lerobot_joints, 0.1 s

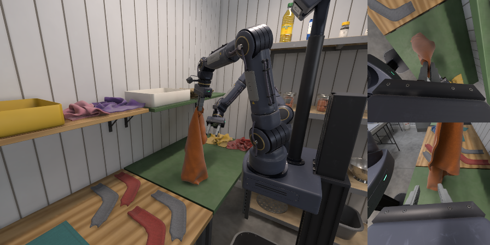R joints 1 38 3 110 -136 -51 49, 404 -18 237, -15 80 -58, 98 18 0, 46. L joints -30 14 0 97 -23 71 94, 428 101 409, 18 -1 -98, 84 -53 15, 6. Torso joints 591. Base. Camera -39 904 585, 56 -79 -27, -82 -58 1
{"right_j1.pos": 1.3, "right_j2.pos": 38.1, "right_j3.pos": 2.7, "right_j4.pos": 109.6, "right_j5.pos": -136.5, "right_j6.pos": -51.1, "right_j7.pos": 48.5, "right_grip.pos": 42, "left_j1.pos": -29.8, "left_j2.pos": 14.2, "left_j3.pos": -0.4, "left_j4.pos": 96.5, "left_j5.pos": -23.1, "left_j6.pos": 71.2, "left_j7.pos": 93.7, "left_grip.pos": 6, "t1.pos": 591.2, "forward.pos": 0.0, "left.pos": 0.0, "turn_left.pos": 0.0}

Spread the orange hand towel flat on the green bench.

{"right_j1.pos": 2.0, "right_j2.pos": 38.6, "right_j3.pos": 3.2, "right_j4.pos": 109.6, "right_j5.pos": -135.7, "right_j6.pos": -51.3, "right_j7.pos": 47.5, "right_grip.pos": 42, "left_j1.pos": -29.8, "left_j2.pos": 14.2, "left_j3.pos": -0.4, "left_j4.pos": 96.5, "left_j5.pos": -23.2, "left_j6.pos": 71.3, "left_j7.pos": 93.7, "left_grip.pos": 6, "t1.pos": 591.1, "forward.pos": 0.0, "left.pos": 0.0, "turn_left.pos": 0.0}
